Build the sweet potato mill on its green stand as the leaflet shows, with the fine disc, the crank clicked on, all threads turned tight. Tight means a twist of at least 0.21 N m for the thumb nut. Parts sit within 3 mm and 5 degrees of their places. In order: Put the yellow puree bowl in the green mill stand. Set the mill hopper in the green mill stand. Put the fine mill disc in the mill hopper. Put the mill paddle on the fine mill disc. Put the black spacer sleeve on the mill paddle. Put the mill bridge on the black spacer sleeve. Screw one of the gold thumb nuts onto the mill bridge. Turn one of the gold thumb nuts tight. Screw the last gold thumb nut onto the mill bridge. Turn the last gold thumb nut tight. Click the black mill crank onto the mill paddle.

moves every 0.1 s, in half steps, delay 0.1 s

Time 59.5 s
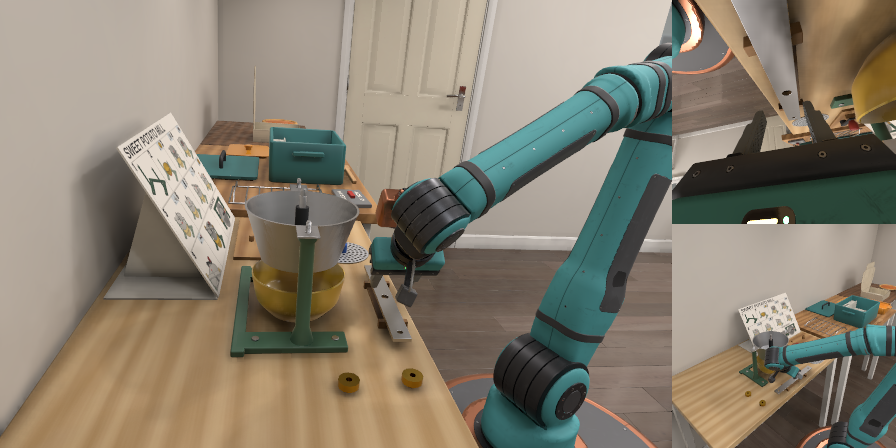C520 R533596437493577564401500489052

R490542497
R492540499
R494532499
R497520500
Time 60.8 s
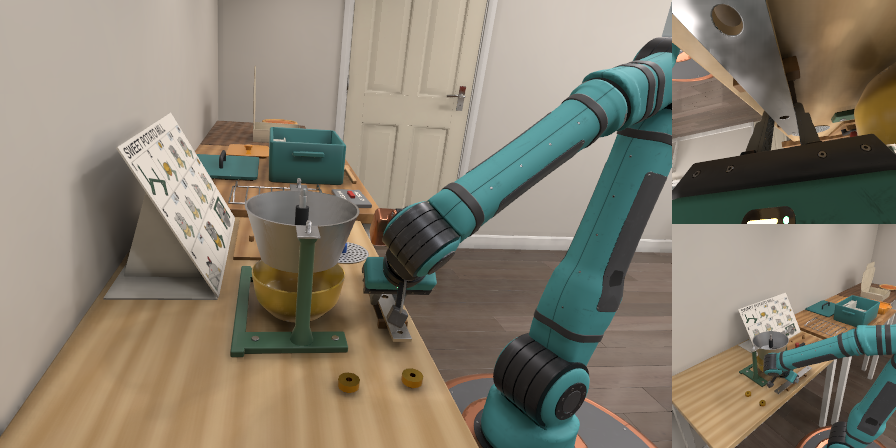C520 R531605436493577564401500490030

R504482502
R508456501
R513424501
R518394501501500502500
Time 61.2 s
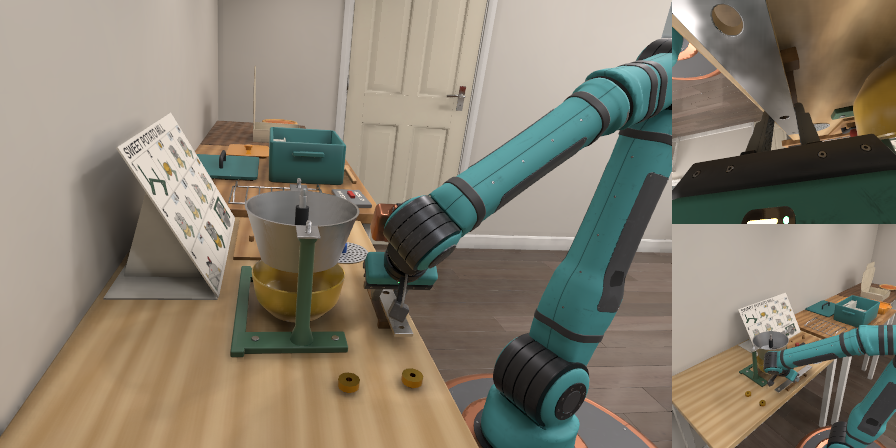C520 R532601436493577563401500490030

R520374503
R517362503
R508358501
R493358498
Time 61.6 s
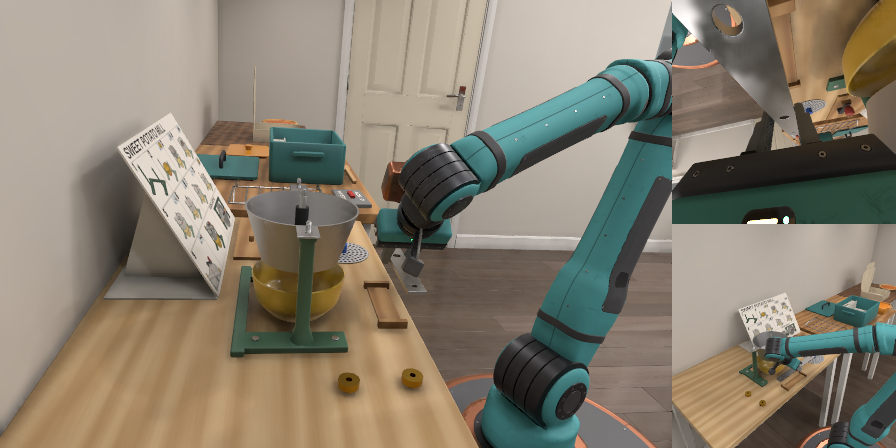C520 R535581436493577563401499489030

R474362495503498500500
R447374492
R423390490
R401410486
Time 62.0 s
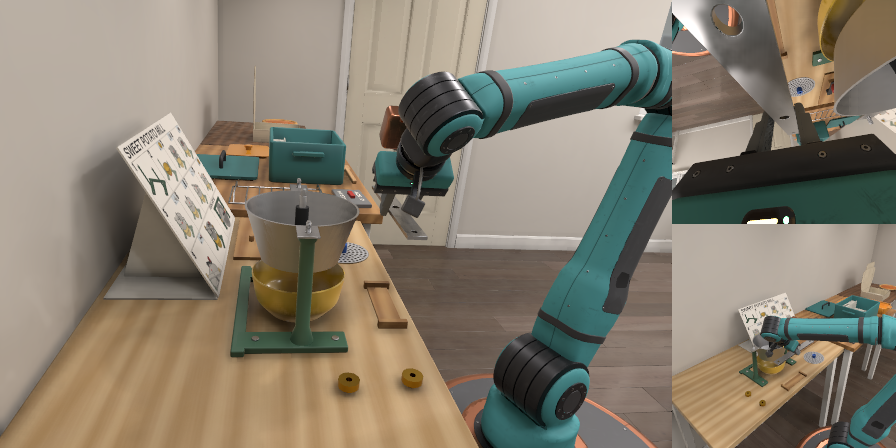C520 R530560436492577564401499489030

R384428484500498500500
R375442482
R370450482
R378468483501498502500
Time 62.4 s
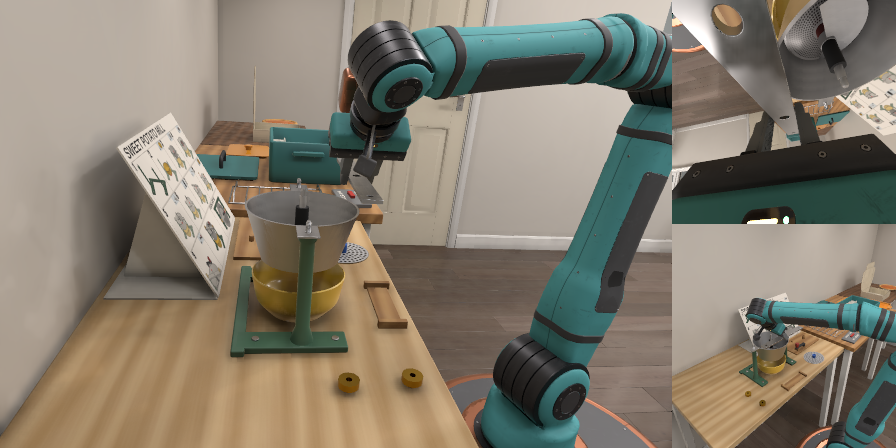C520 R511548433492577563401500488030

R394496484
R423518490
R456530495
R484526499
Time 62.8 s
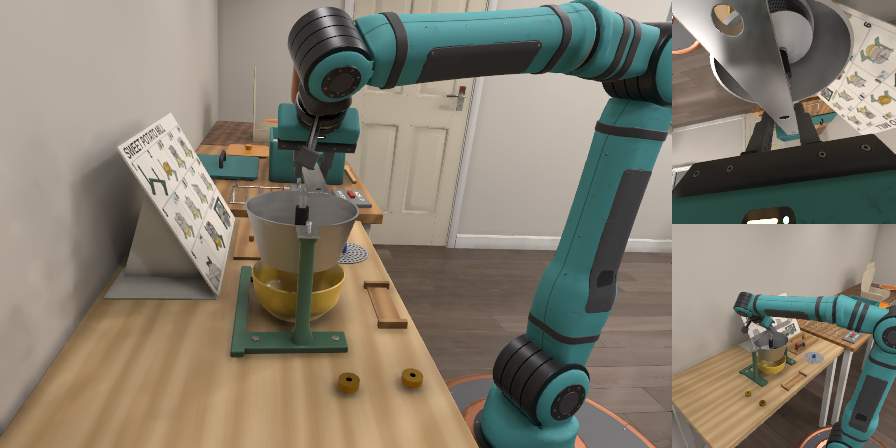C520 R494548430492577564401500487030

R500518500
R503508500
hold
hold
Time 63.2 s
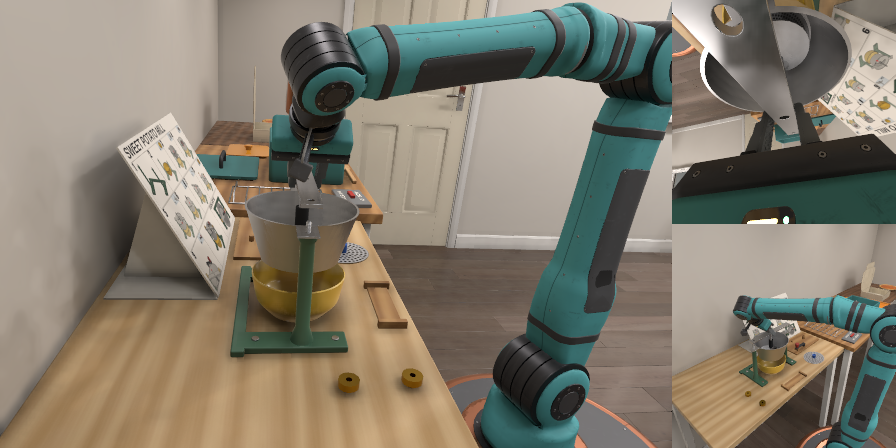C520 R493551430491577564401499487030

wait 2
R502502499
R500508500502500499500
R500516500
R500520500
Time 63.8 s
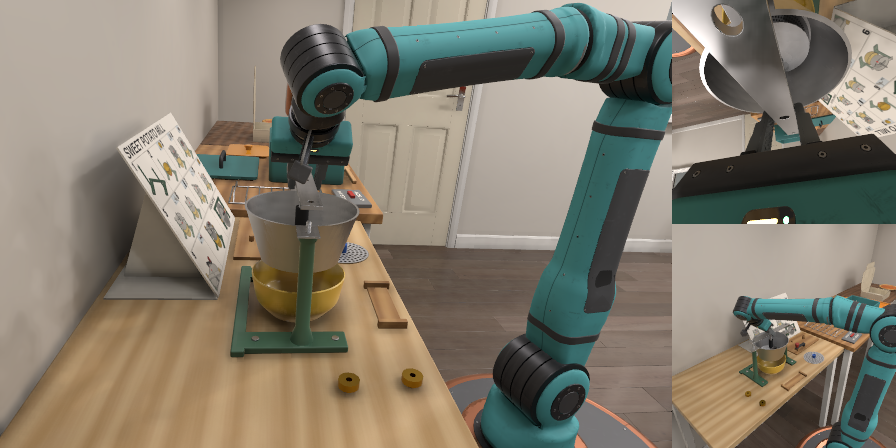C520 R492552430491577564401500487030

R503522500
R503524500
R503526500
R502526499
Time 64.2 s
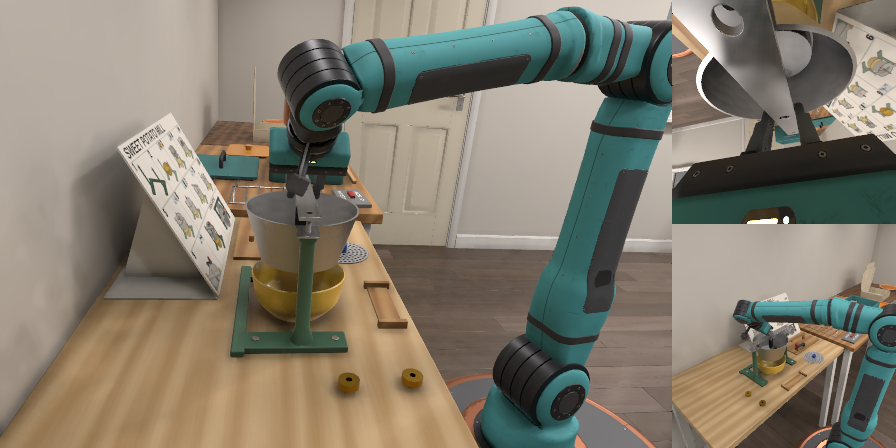C520 R492556430492576564401500487030

R503522498
R503518498
R503510500
hold
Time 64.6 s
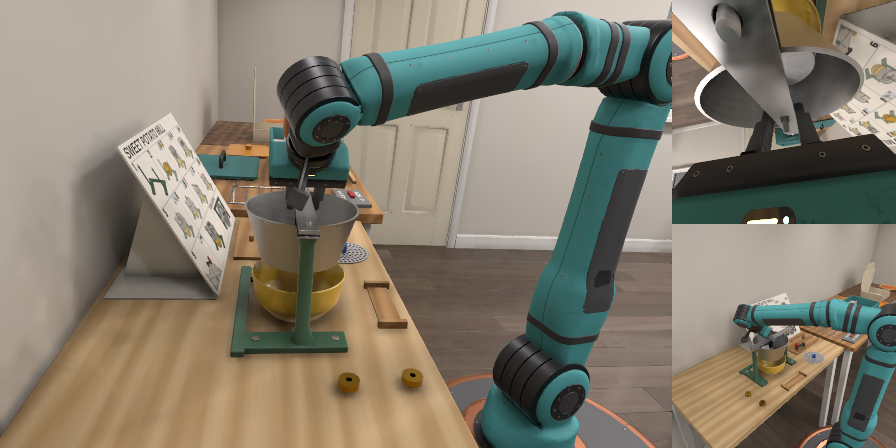C520 R492560430492576564401500487030

hold
hold
R503500500500500500514
hold
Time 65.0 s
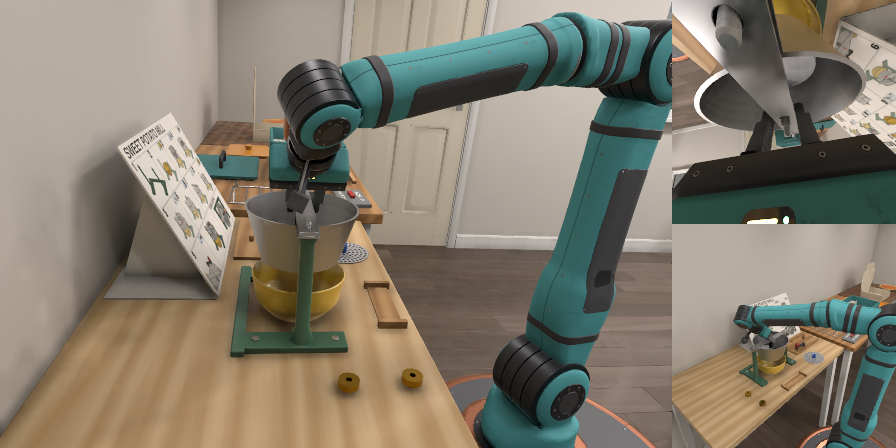C520 R492561430492577564401500487030

hold
hold
R501496502
R501484502
R502470499500500500508
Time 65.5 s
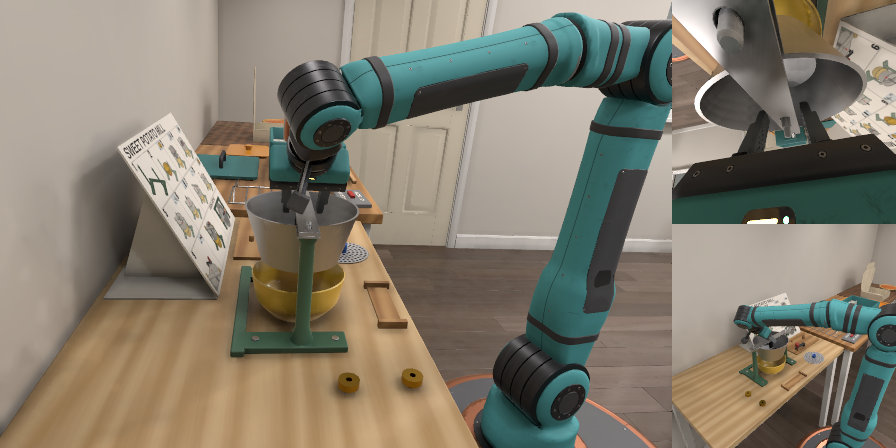C520 R492561430492577564401500487044

R504446492498494497500
R509434481495482494500
R514444465492464486500
R520466446487448479500
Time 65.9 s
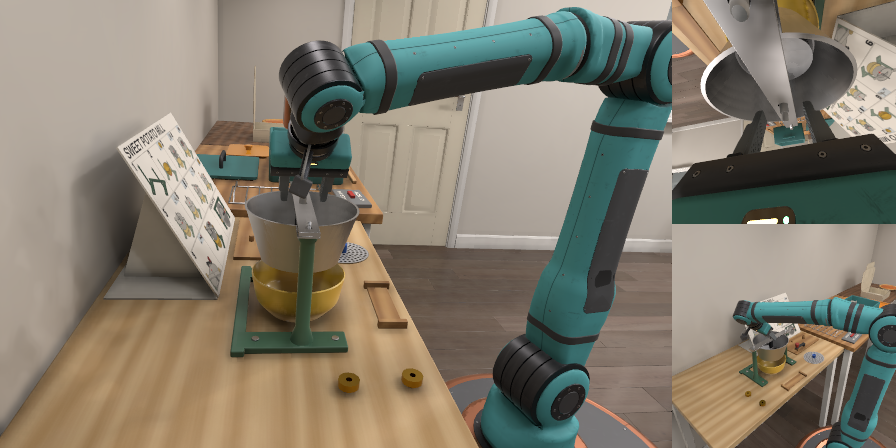C520 R493555429491577563401501484052

R523486433484436475500
R526494427483430473500
R527494425483428473500
R529496424481428471500
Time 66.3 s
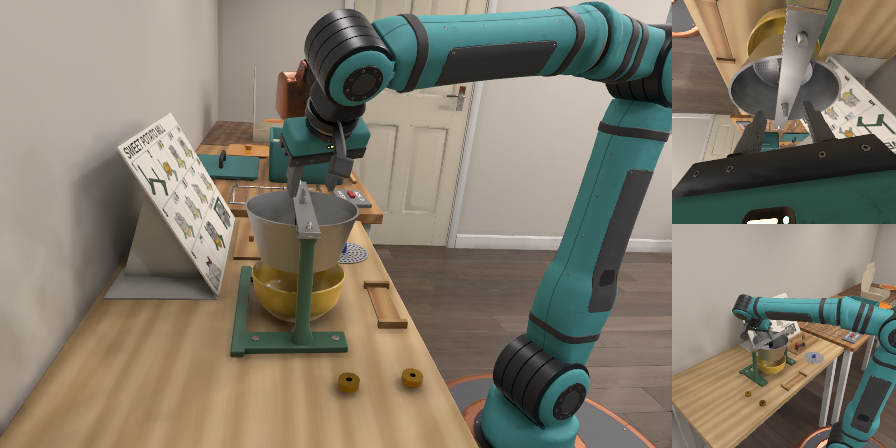C520 R496550419483583552412511453052

R530496423481428471500
R532496425481428471500
R533496424480430473500
R533496424480430473500
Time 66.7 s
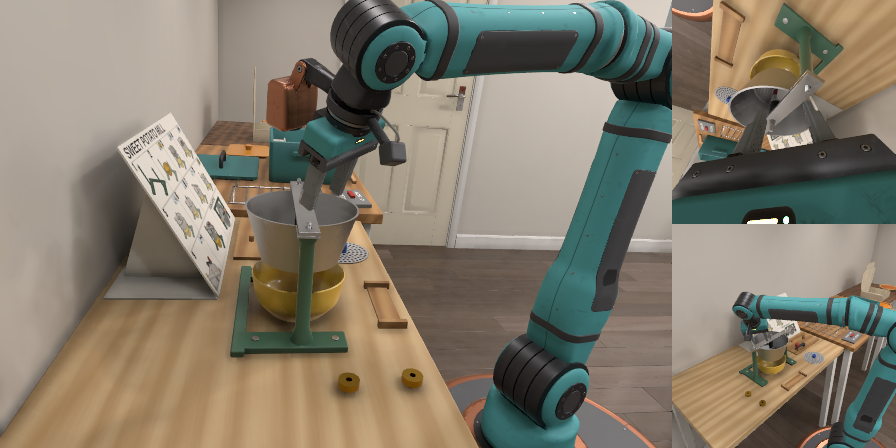C520 R501550406479591536441518421052

R533496424480430473500
R533498424481428471500
R534506425481428471500
R534518425481430471500
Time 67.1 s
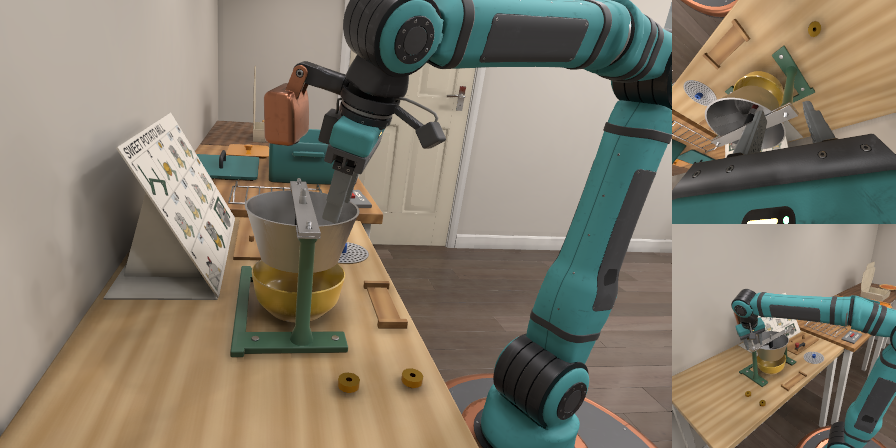C520 R506550394483597519480515403052

R534546428481432474500
R533574434482438476500
R526606448486450481500
R521626465491466484500
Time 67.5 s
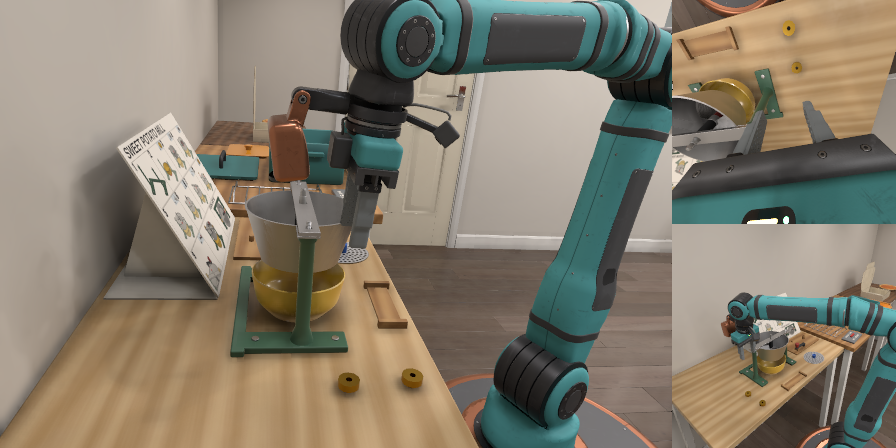C520 R511556382493600505520506402052

R513638481493480490500
R508640491
R504634499
R503622500
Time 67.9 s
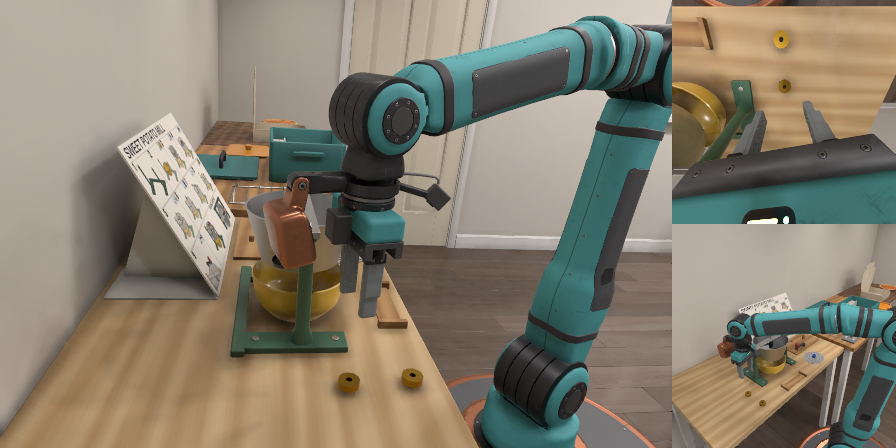C520 R514577377500600500536500407052

R501594502
R501562502
R501532502
R503516500
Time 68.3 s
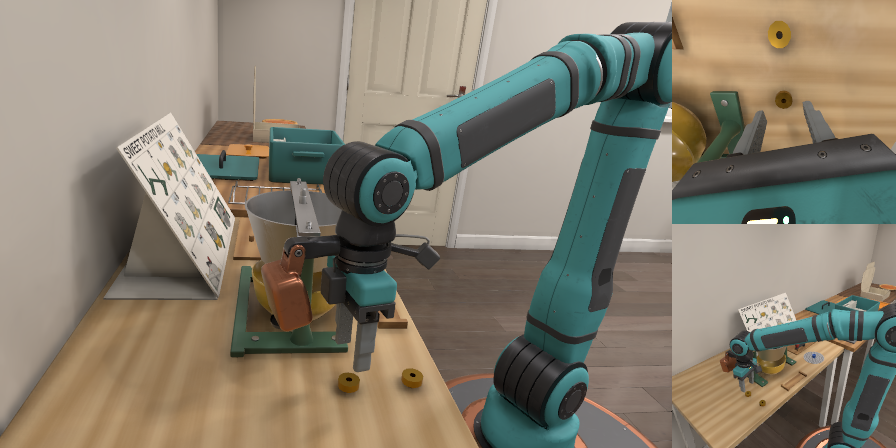C520 R514595377500600500536500407052

hold
hold
hold
hold
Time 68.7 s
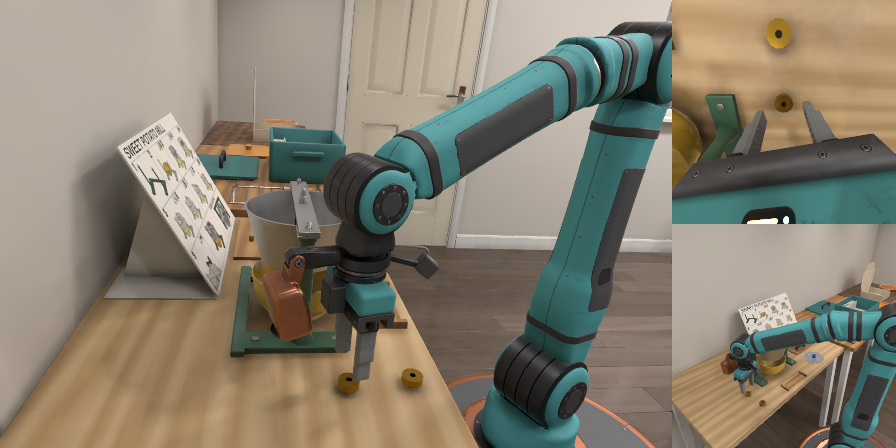C520 R514597377500600500536499407052

R501506502
R501516502
R501532502503498500500
R501542502
R503542500
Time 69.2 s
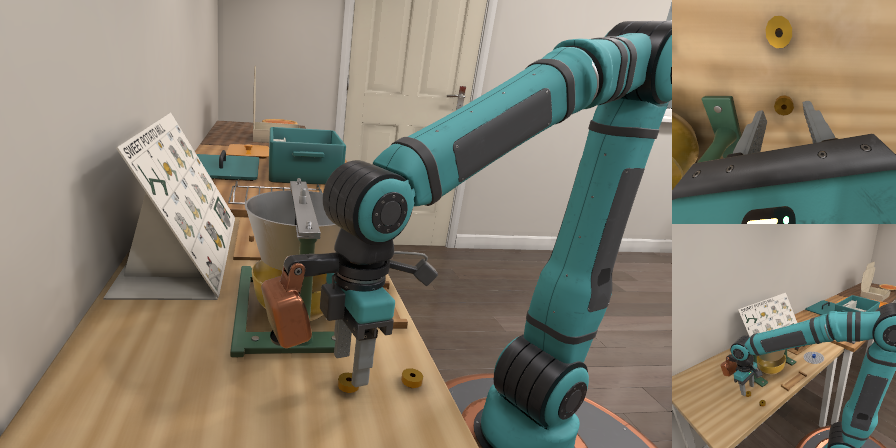C520 R514600377500600500536500407052

R503532500
R503518500
R501508502
hold
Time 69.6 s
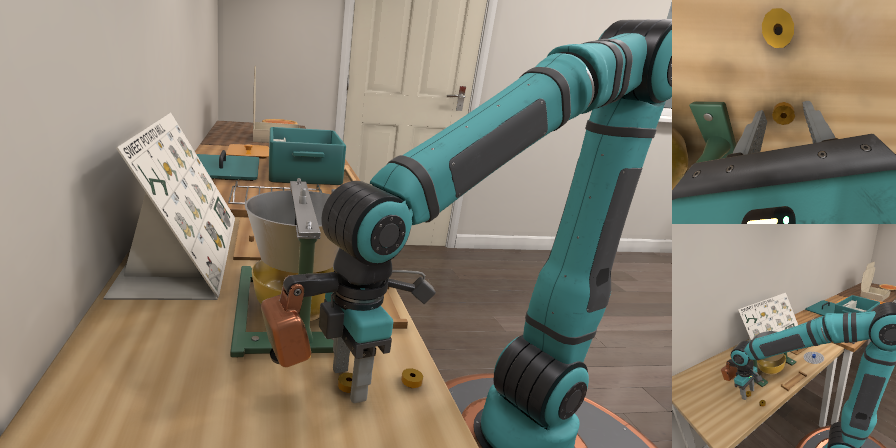C520 R514606377500600501536501407052

R501500502
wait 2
R501498502498500501460
R501498502498500501460
R501498502500500500460
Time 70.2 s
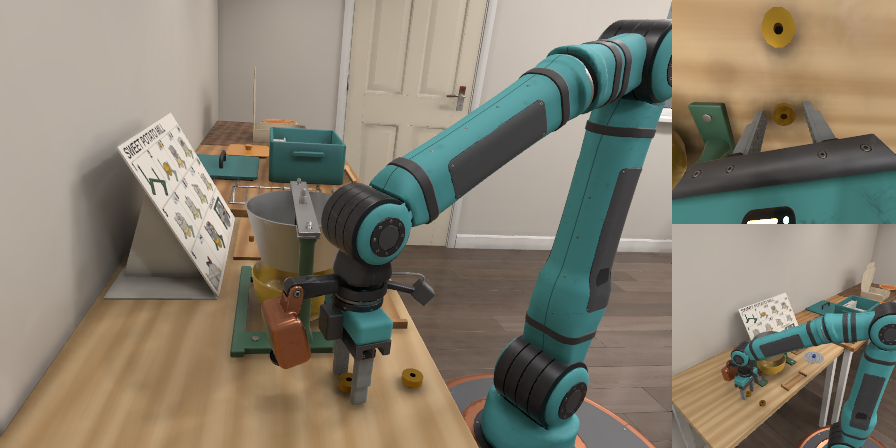C520 R514606377500600501536501407049

R503498500500500500472
hold
hold
R501490502
R501478502
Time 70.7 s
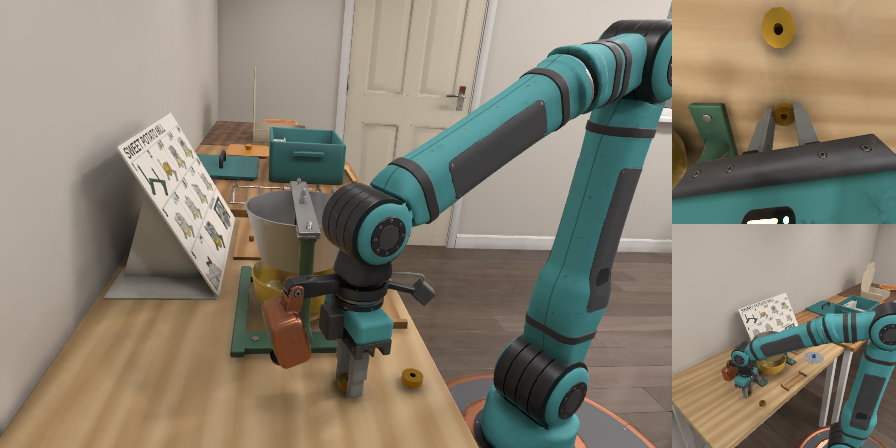C520 R514606377500600500536500407027

R500452500
R500422500
R500392500
R500372503500496500500
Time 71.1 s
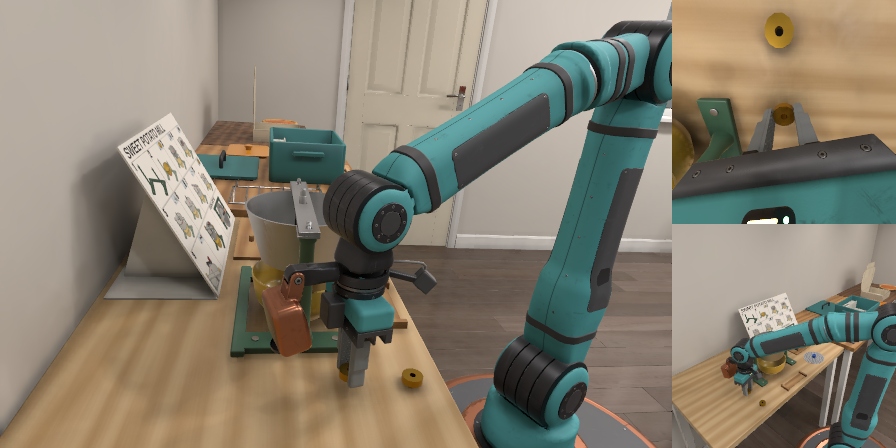C520 R514600377500600500536500407027

R496360508500486500500
R492356513500474500500
R487364522499458498500
R481382529499444498500
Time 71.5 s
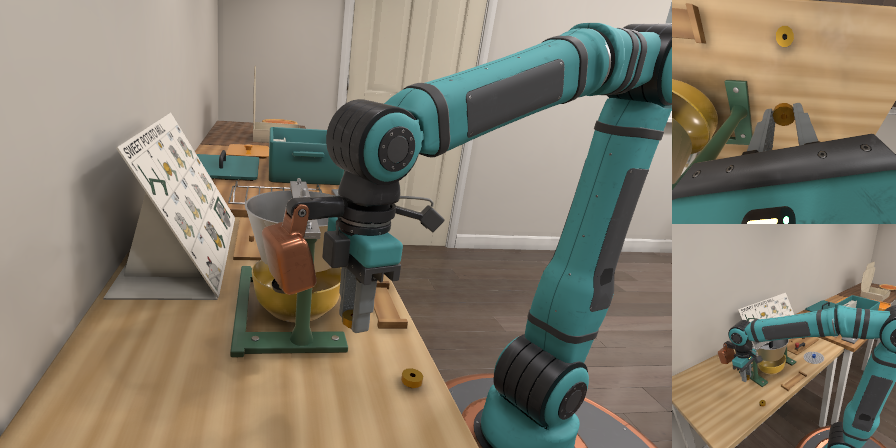C520 R513579378500600500542500409027

R476404535500432500500
R474428536500426500500
R474446539500422500500
R474460539500422500500
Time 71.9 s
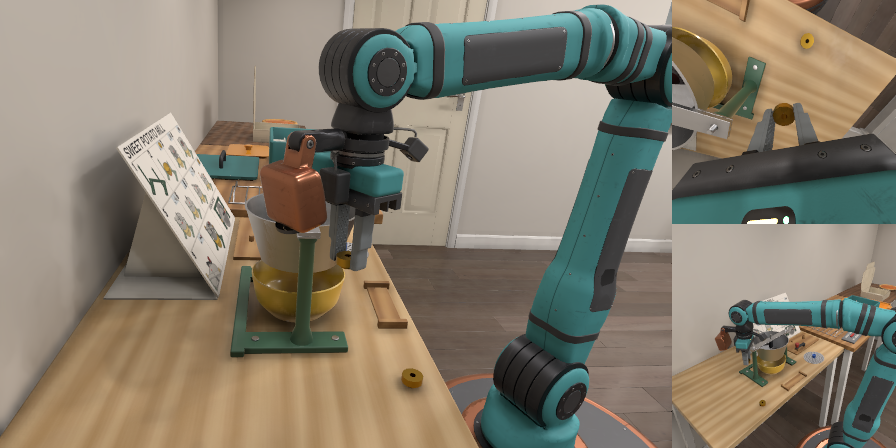C520 R509562383500600500571500429027

R474466539500422500500
R474468539501422502500
R474468539500422500500
R474468539500422500500
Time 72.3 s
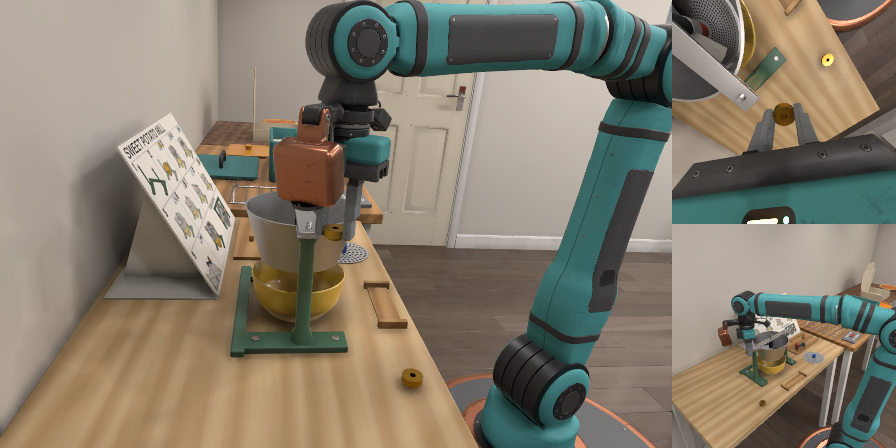C520 R505556389500600499594500467027

R474468539500422500500
R474470539501422502500
R474476536501424502500
R476490535500428500500
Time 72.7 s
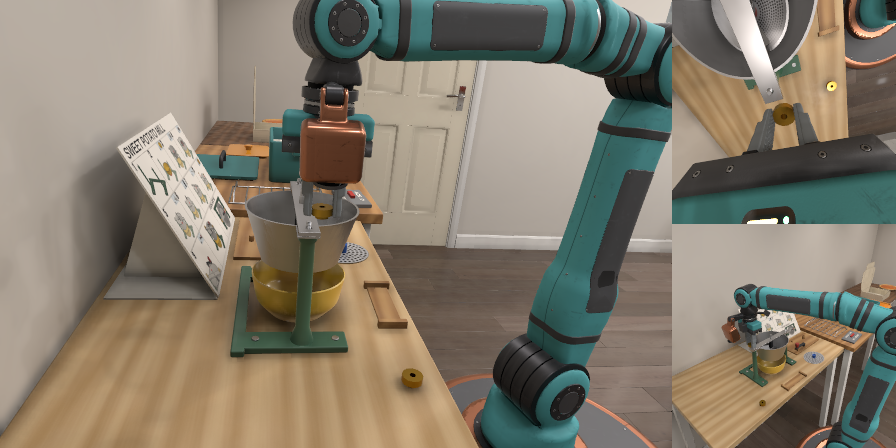C520 R500551395500600499599500511027

R481506529500444500500
R489520518500466500500
R497522510
R501516502
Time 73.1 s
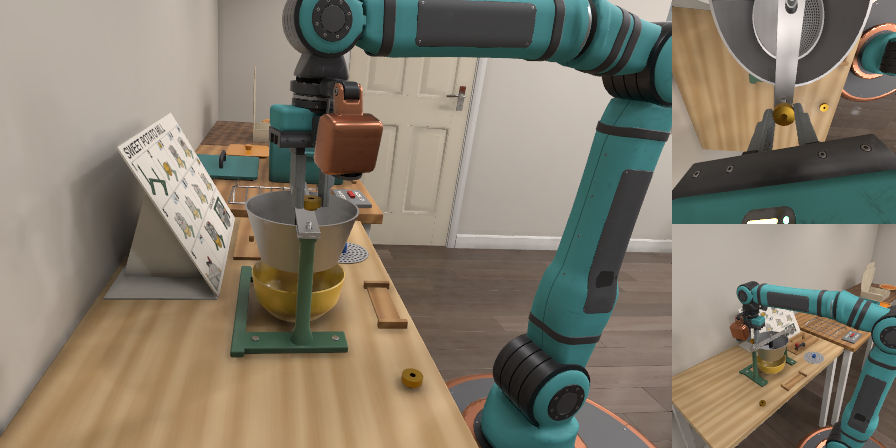C520 R496551400500600499590500544027

R503508500500498500500
hold
hold
hold
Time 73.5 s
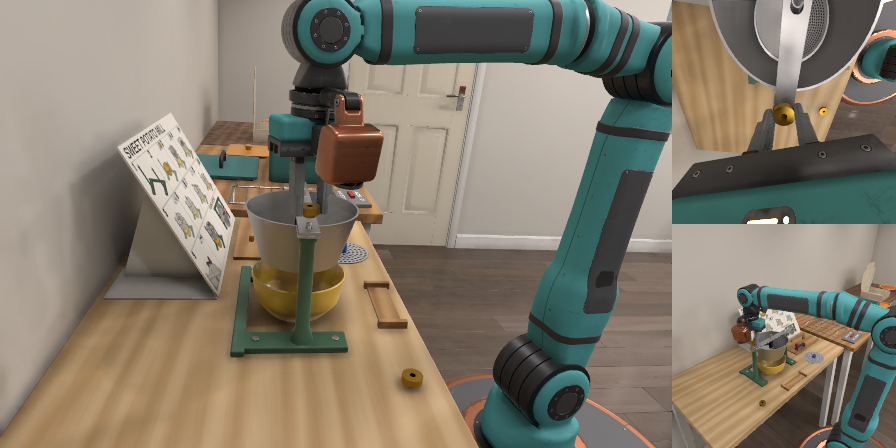C520 R496553400500600500589500546027

R500502500501500502500
R500508500
R502512499
R503512500
R503512500
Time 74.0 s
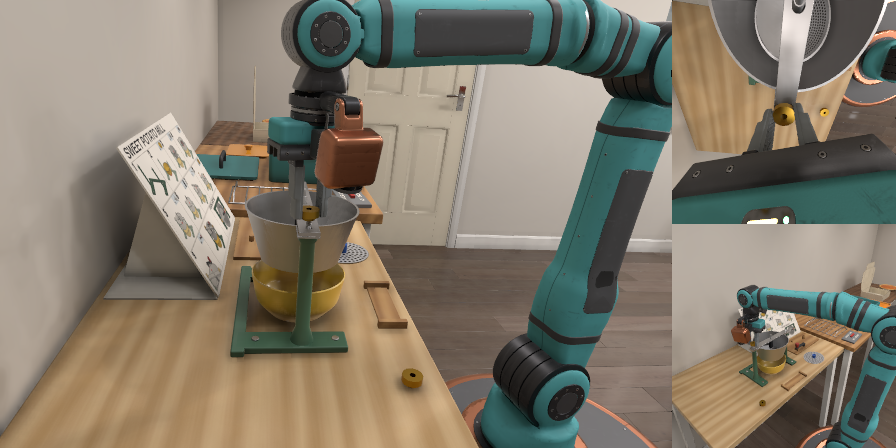C520 R496555400500600500589500546027

R503510500500506500500
R503508500500546500500
R502502499498590501500
R502502499498626501500
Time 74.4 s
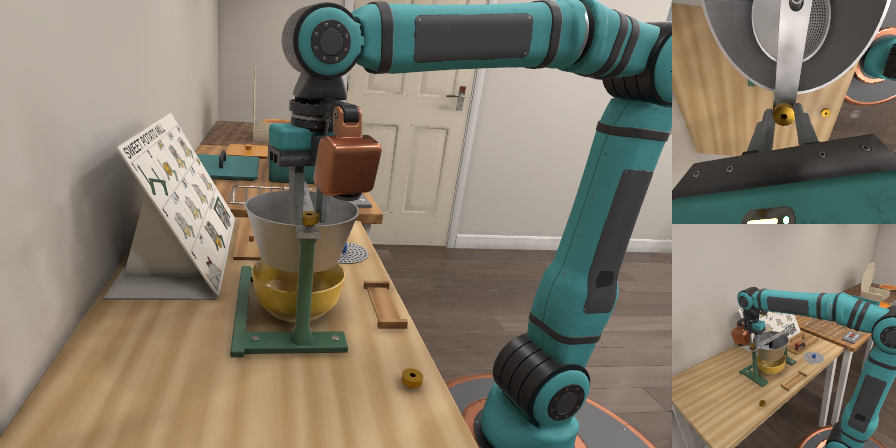C520 R496557400500600500591500541027

R502502499498642501500
R502502499498648501500
R502502499498648501500
R502502499498648501500
